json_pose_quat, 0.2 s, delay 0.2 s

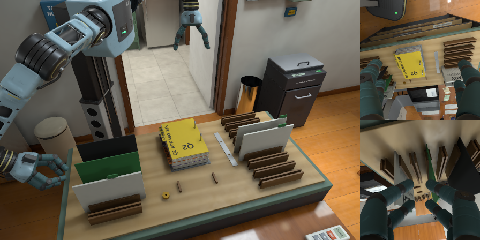R 75 -621 159, 64 30 -71, -30 95 14, 17, tips 19 -17 131, 19 16 131, -19 17 131, -19 -16 131. L 418 -71 372, 5 -23 -97, 97 23 0, 112, tips 19 66 131, 19 -66 131, -19 -66 131, -19 66 131. Base. Camera 533 -1002 768, -14 75 -65, 99 17 -2
{"right": {"position": [0.075, -0.621, 0.159], "rotation": [0.363, -0.114, 0.917, 0.119], "gripper": 0.017, "thumb": [0.019, -0.017, 0.131], "index": [0.019, 0.016, 0.131], "middle": [-0.019, 0.017, 0.131], "ring": [-0.019, -0.016, 0.131]}, "left": {"position": [0.418, -0.071, 0.372], "rotation": [0.091, 0.617, 0.778, -0.073], "gripper": 0.112, "thumb": [0.019, 0.066, 0.131], "index": [0.019, -0.066, 0.131], "middle": [-0.019, -0.066, 0.131], "ring": [-0.019, 0.066, 0.131]}, "base": [0.000, 0.000, 0.000]}

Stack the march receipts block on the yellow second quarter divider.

{"right": {"position": [0.123, -0.661, 0.172], "rotation": [0.375, -0.196, 0.902, 0.082], "index": [0.019, 0.017, 0.131]}}
